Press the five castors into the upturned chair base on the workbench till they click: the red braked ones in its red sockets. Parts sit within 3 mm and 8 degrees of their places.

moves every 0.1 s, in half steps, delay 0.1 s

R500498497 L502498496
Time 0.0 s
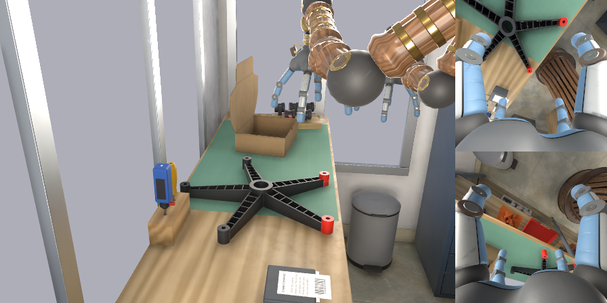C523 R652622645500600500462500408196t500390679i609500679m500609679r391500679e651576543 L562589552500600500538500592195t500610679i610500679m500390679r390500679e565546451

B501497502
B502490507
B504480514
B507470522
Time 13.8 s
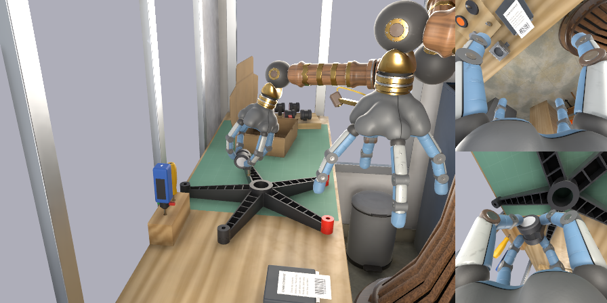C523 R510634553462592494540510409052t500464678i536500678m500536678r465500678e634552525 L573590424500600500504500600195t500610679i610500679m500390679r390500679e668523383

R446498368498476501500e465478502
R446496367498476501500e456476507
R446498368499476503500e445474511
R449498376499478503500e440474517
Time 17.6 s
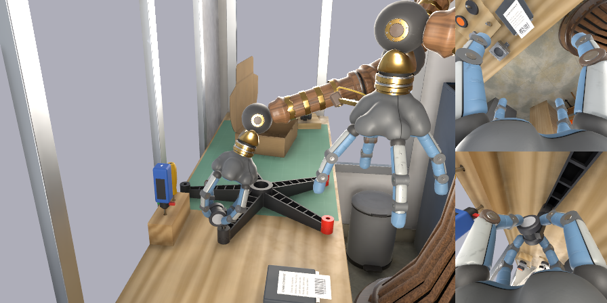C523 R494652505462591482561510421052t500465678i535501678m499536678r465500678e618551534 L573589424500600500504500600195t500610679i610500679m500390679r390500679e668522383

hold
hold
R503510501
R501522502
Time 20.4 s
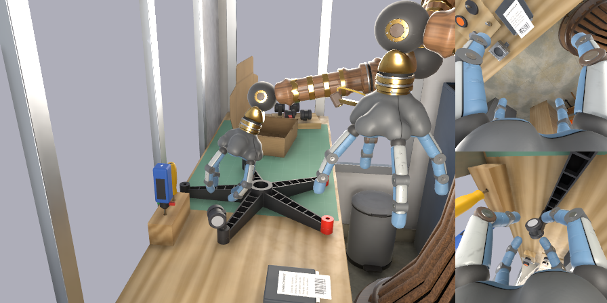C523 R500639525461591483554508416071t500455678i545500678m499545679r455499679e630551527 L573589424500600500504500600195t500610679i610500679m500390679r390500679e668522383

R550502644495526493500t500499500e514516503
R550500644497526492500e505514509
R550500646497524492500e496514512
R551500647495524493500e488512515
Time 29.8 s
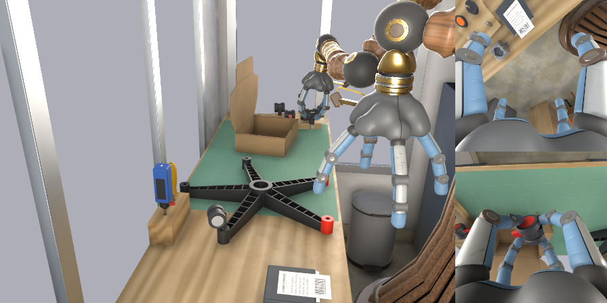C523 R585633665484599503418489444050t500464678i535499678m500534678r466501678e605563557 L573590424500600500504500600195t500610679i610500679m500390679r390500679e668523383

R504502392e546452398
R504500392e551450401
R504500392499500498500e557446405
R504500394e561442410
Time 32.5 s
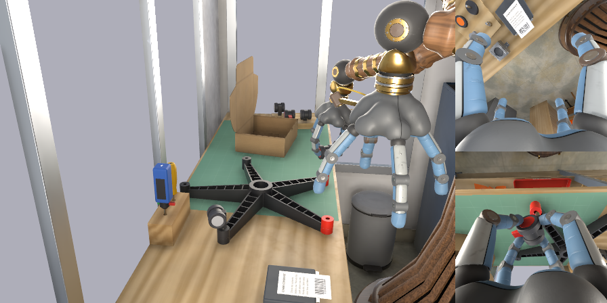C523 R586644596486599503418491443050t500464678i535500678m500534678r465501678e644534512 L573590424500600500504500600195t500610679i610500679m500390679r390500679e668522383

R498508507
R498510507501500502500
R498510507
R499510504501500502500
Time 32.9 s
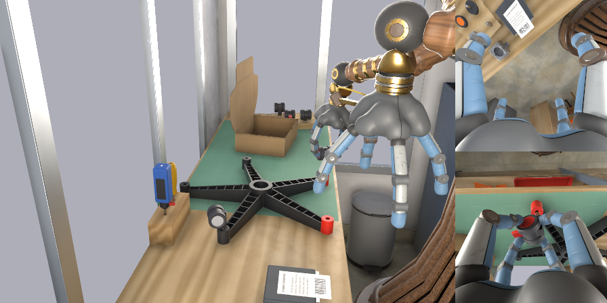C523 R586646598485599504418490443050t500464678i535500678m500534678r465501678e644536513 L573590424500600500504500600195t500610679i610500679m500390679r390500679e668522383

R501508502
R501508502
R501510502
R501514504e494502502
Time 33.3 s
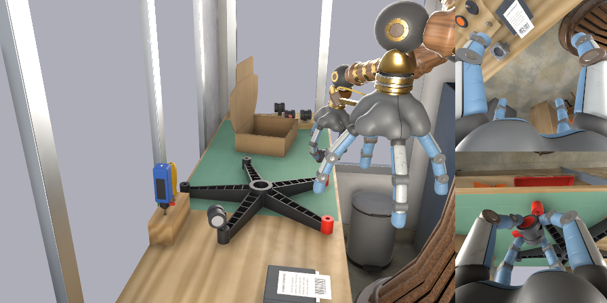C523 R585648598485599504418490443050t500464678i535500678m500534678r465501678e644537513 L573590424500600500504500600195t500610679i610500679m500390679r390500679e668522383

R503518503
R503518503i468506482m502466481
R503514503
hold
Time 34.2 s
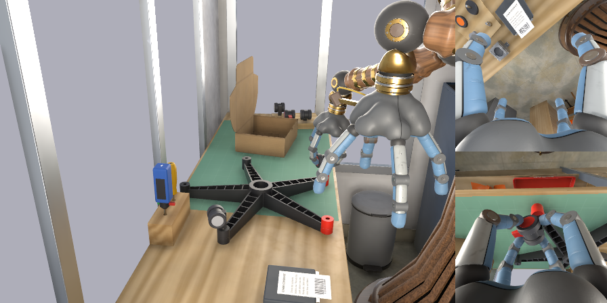C523 R585652598484599504418489443050t500464678i535500678m499534678r465501678e644539514 L573590424500600500504500600195t500610679i610500679m500390679r390500679e668523383

R501524502
R502530499i469506484m504465481
R501536497t500524488i469500483m501466481r535499480
hold
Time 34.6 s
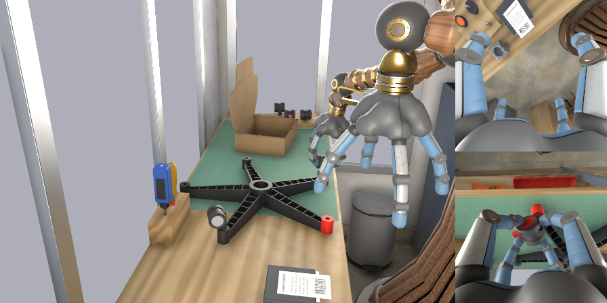C523 R585654598484599505418489443050t500465677i534501677m499535678r465501678e644540515 L573589424500600500504500600195t500610679i610500679m500390679r390500679e668522383

R500532500
R500520500
R503506501
R503498501e497492497
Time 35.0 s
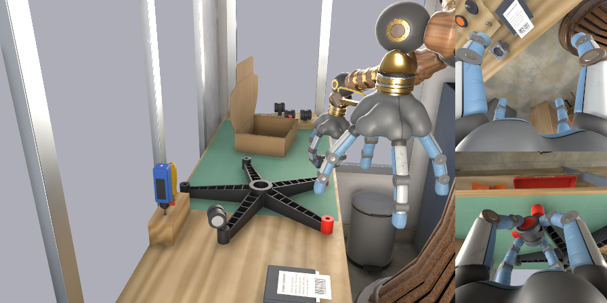C523 R585654598484599505418490444050t500465677i534500676m498535677r465501678e644540514 L573590424500600500504500600195t500610679i610500679m500390679r390500679e667523383

R503492503
R503490503
hold
hold
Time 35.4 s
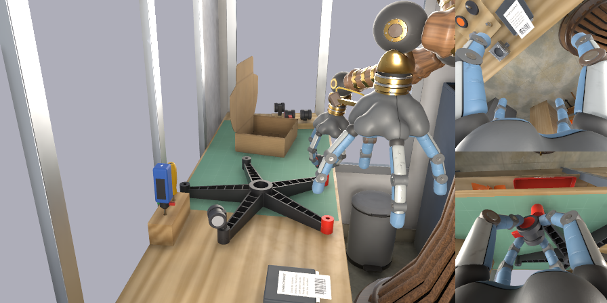C523 R585653598485599504418490444050t500465678i535500677m499535677r465501678e644539514 L572590424500600500504500600195t500610679i610500679m500390679r390500679e668523383

hold
R503500501t500518492i475500488m501473487r527499487
R503504501t500506498i491500497m500490497r510500497
Rt500499500i501500500m500501500r499500500
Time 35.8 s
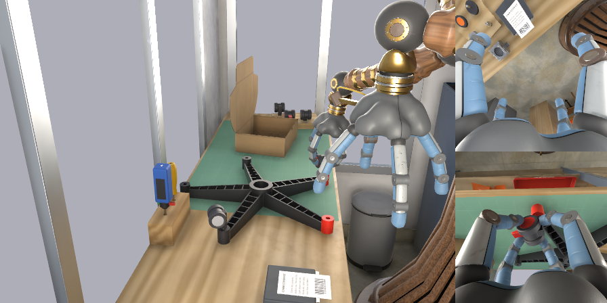C523 R585653598485599505418490444051t500465678i535500677m499535678r465501678e644540514 L573589424500600500504500600195t500610679i610500679m500390679r390500679e668522383

R503498501t500499500i501500500m500501500
R501476504t500498499i502500499m500501499r499500499
R501450508t500498499i502500499m501501499r499500499
R504436535t500495500i505500500m501506500r494500500e482482498
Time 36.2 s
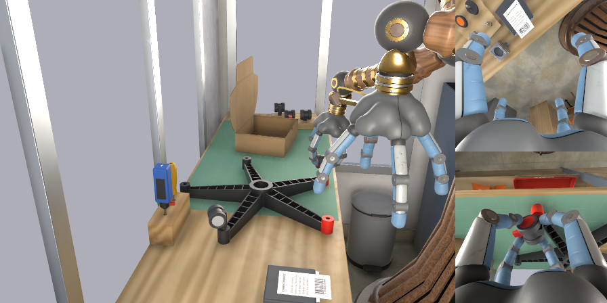C523 R585650598485599504418490443056t500462678i538500678m498537678r463502678e644537513 L573590424500600500504500600195t500610679i610500679m500390679r390500679e668523383

R506440564500498500500t500493501i508500501m501509501r492499501e466502512
R507464589502496499500i507500501r493499501e458534530
R506488604504494499500t500496501r495499501e458558543
R507500608506492500500e460568555
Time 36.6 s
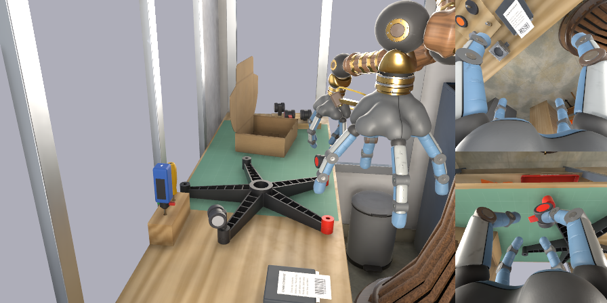C523 R586640613485599505419491442070t500455678i545500678m499545679r456501678e635544519 L573590424500600500504500600195t500610679i610500679m500390679r390500679e668523383

R507500608506492500500i501500501e463566558
R509500607506492500500e464566564
R508500605506492500500e467564569
R509500607506492500500e471562572
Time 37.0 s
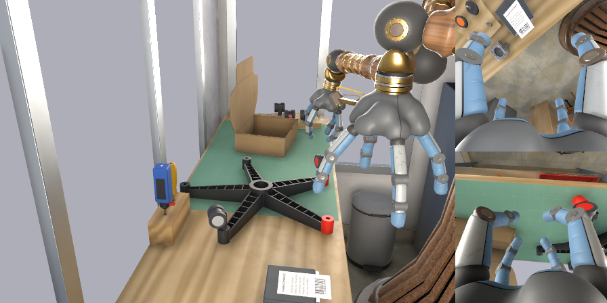C523 R587640636485598509423494436072t500454679i546500679m499546679r454501679e627559534 L573590424500600500504500600195t500610679i610500679m500390679r390500679e668523383

R507500608506492500500e473560578
R509500607506492500500e476558581
R508500605506492500500e480556581
R508498605507494502500e484552585
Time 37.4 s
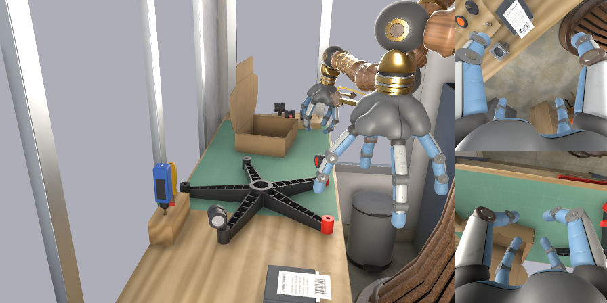C523 R588640659486598512427498431072t500454679i546500679m499546679r454501679e621572552 L573590424500600500504500600195t500610679i610500679m500390679r390500679e668523383

R509500607507494502500e489548587
R509500607507492502500e492546590
R509500607506492500500e495542591
R506500606506492500500e499538592
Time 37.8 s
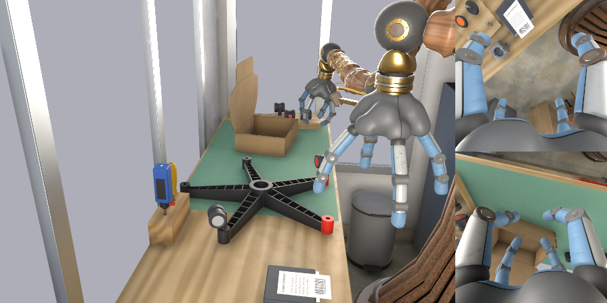C523 R590640683485598516431501427072t500454679i546500679m499546679r454501679e619583573 L573590424500600500504500600195t500610679i610500679m500390679r390500679e668523383

R506498606507492502500e501532591
R506498606507492502500e503528590
R506500606507494502500e500522589
R506500600507494502500e512522585
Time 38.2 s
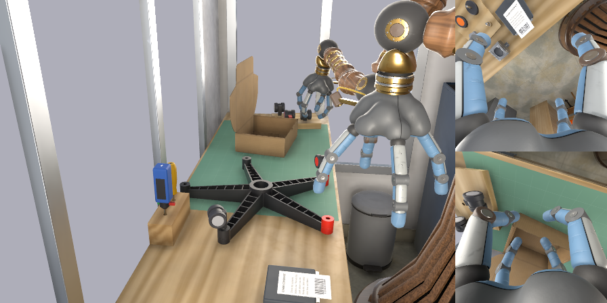C523 R591640706485597518436505423072t500454679i546500679m499546679r454501679e619589595 L573590424500600500504500600195t500610679i610500679m500390679r390500679e668523383

R506498593509494501500e527524582
R505498590510494503500
R504500588508494504500
R504500588507494502500e476486564
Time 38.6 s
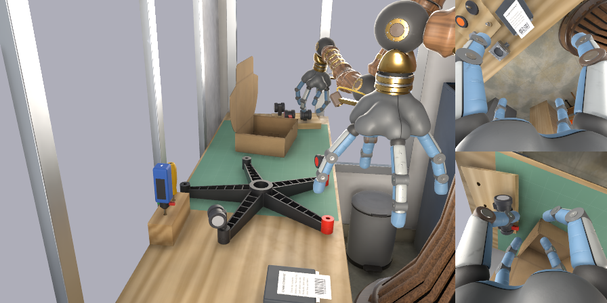C523 R592640726485596522440508421072t500454679i546500679m499546679r454501679e621592613 L573589424500600500504500600195t500610679i610500679m500390679r390500679e669523383

R503500584507494502500e472482559
R503500573507496502500e478484551
R503504556507496502500e486488537
R501508538
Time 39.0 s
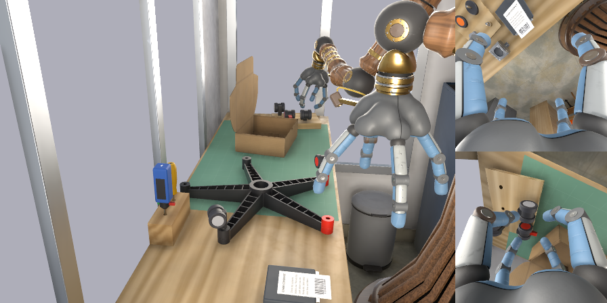C523 R593640742484596524443511418072t500454679i546500679m499546679r454501679e616588625 L572590424500600500504500600195t500610679i610500679m500390679r390500679e668523383

R499506520
R498504507503500501500
R501502502
hold
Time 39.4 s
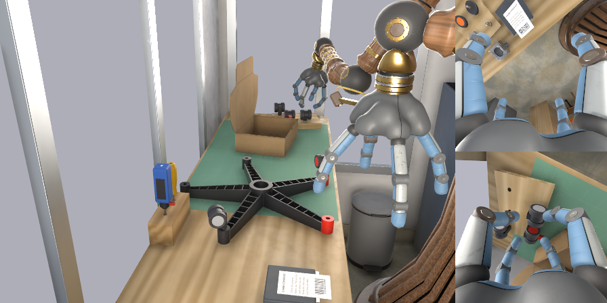C523 R593642746483595525444512418072t500454679i546500679m499546679r454501679e616588626 L573589424500600500504500600195t500610679i610500679m500390679r390500679e668523383

hold
R499516503500498500500
R498532505500496500500
R499542504
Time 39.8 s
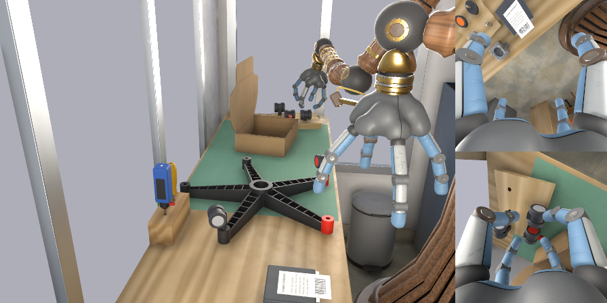C523 R593644746483595525445512417072t500454679i546500679m499546679r454501679e617588626 L573590424500600500504500600195t500610679i610500679m500390679r390500679e668523383

R501544502e508506497
R502542499e507504495
R502536499e508504497
R503526501e506504498
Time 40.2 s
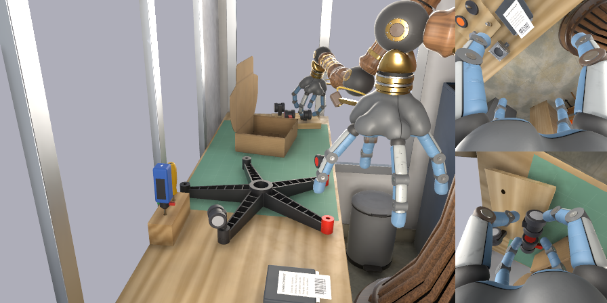C523 R593654746483595525446512417072t500454679i546500679m499546679r454501679e619589626 L573589424500600500504500600195t500610679i610500679m500390679r390500679e668523383

R503516501
R502508499
hold
hold
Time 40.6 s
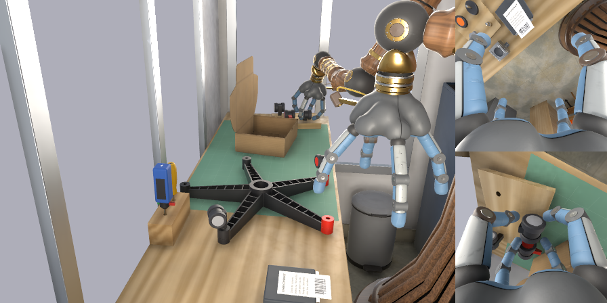C523 R593657746483595525446512417072t500454679i546500679m499546679r454501679e620590626 L573589424500600500504500600195t500610679i610500679m500390679r390500679e668523383

hold
R501500502t500505500i495500500m501496500r505499500
R501502502
Rt500505500i494500500m500495500r506500500
Rt500505500i494500500m500495500r506500500
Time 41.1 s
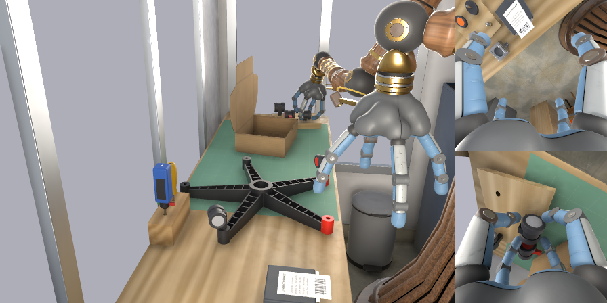C523 R593657746483595525446512417064t500459679i542500679m500543679r459500679e620590626 L573589424500600500504500600195t500610679i610500679m500390679r390500679e668523383

R503500501t500505500i494500500m500496500r505500500
Rt500505500i494500500m500495500r506500500
Rt500505500i494500500m500495500r506500500
Rt500505500i499500499r501500499
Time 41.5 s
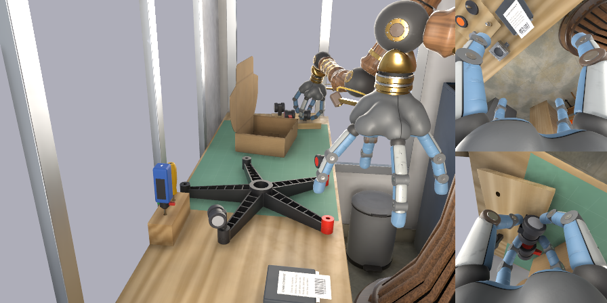C523 R593657746483595525446512417054t500464679i537500680m500538679r462500680e620590626 L573589424500600500504500600195t500610679i610500679m500390679r390500679e668523383

Rt500504498i492500497m500495498r508500497
Rt500513494i478500490m500481492r522500490
Rt500522488i466500483m500468483r535500482
Rt500524487i464500480m500465481r538500479
Rm501466481
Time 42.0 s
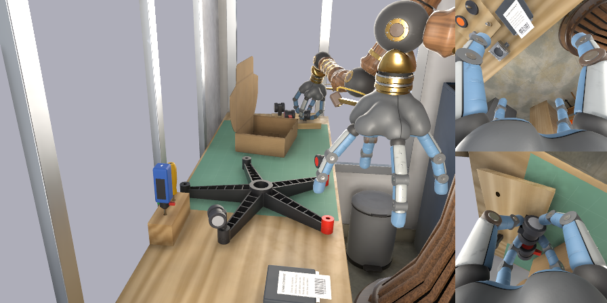C523 R593657746483595525446512417049t500467678i534501679m499535678r464500679e620590626 L573589424500600500504500600195t500610679i610500679m500390679r390500679e668523383

Ri466499481
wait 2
R502488499
R502472499
R500452500
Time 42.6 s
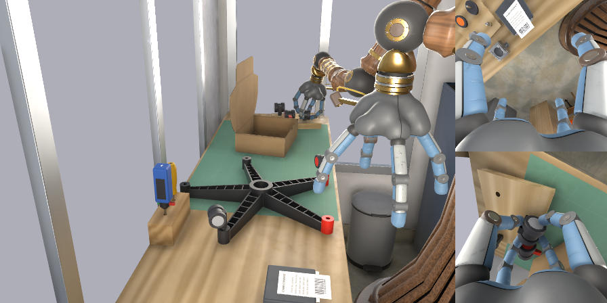C523 R593655746483595525446512417049t500467678i534500678m499535678r464500679e619590626 L573589424500600500504500600195t500610679i610500679m500390679r390500679e668523383

R499432496e480488497
R489418483e476488487
R478418463500496500500e482492474
R463442439500490500500e496502459
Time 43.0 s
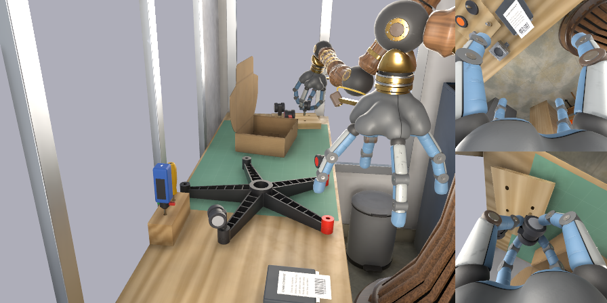C523 R591640744482595526446512417049t500467678i534500678m499535678r464500679e616588623 L573589424500600500504500600195t500610679i610500679m500390679r390500679e668523383

R453472421497486499500e511510447
R447492411497484499500e522516443
R446498409497482499500e527514444
R444500410497482499500e526512448
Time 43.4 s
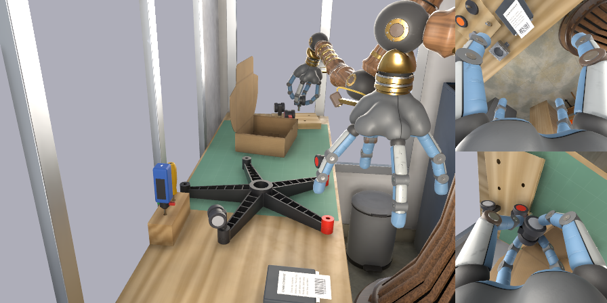C523 R580634726480595524455513412049t500467678i534500678m499535678r464500679e621591610 L573590424500600500504500600195t500610679i610500679m500390679r390500679e668523383

R445502411497482499500e525510453
R445504411497482499500e522510456
R445502411497482499500e521506458
R444500410497482499500e518504462
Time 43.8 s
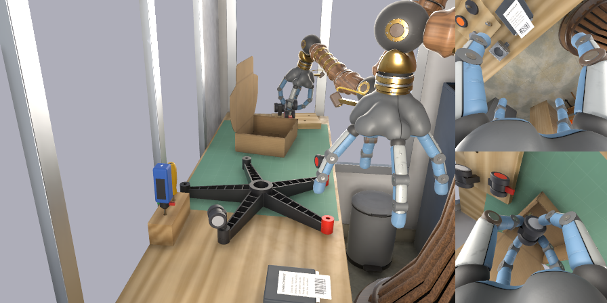C523 R567634706478595521467513407049t500467678i534500678m499535678r464500679e627594600 L573590424500600500504500600195t500610679i610500679m500390679r390500679e668523383

R445500411497484499500e514502463
R445500411497484499500e509500467
R445498411496482499500e506496468
R444498414498482501500e502494470
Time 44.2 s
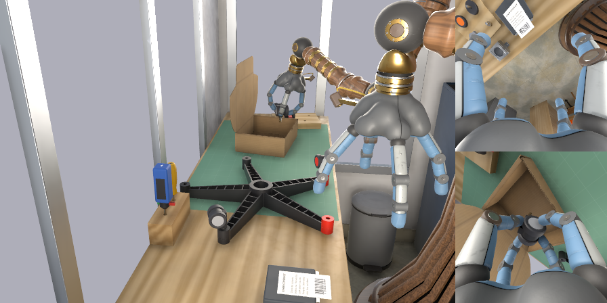C523 R554634686477596517479513403049t500467678i534500678m499535678r464500679e630594592 L573590424500600500504500600195t500610679i610500679m500390679r390500679e668523383

R442500415498482501500e499492468
R442500415497482499500e494492470
R442498415497484499500e490490472
R440498415498484501500e487488471
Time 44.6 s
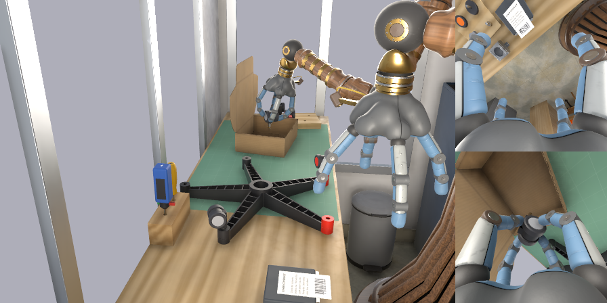C523 R541634667475596513492512401049t500467678i534500678m499535678r464500679e630593586 L573590424500600500504500600195t500610679i610500679m500390679r390500679e668523383

R440498415498482501500e484484472
R440498415498482501500e480482473
R438498416500484500500e477480472
R439498418500484500500e473478473
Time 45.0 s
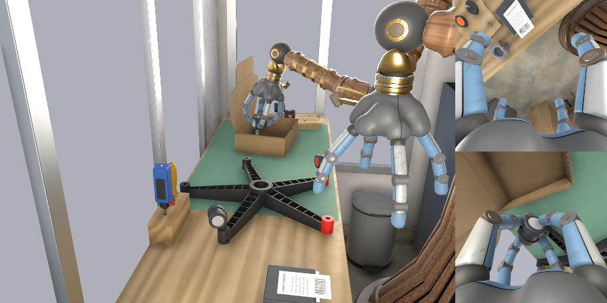C523 R527634648474596510505511401049t500467678i534500678m499535678r464500679e626589580 L573590424500600500504500600195t500610679i610500679m500390679r390500679e668523383

R437496419498482501500e470476475
R437498419498482501500e468474477
R437498419498484501500e467472478
R437496419498484501500e462470477
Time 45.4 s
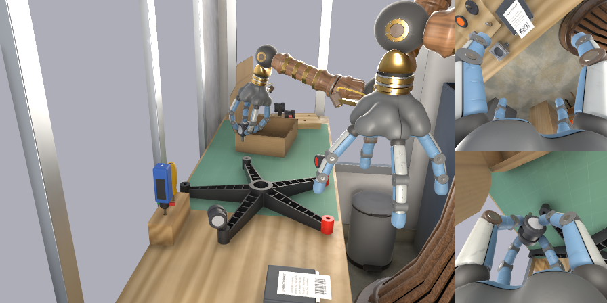C523 R513634629474596506518511402049t500467678i534500678m499535678r464500679e620584575 L573590424500600500504500600195t500610679i610500679m500390679r390500679e668522383

R436496421500484500500e461468480
R435496419500482500500e460466483
R435496419498482501500e458462483
R435498419498484501500e455460487
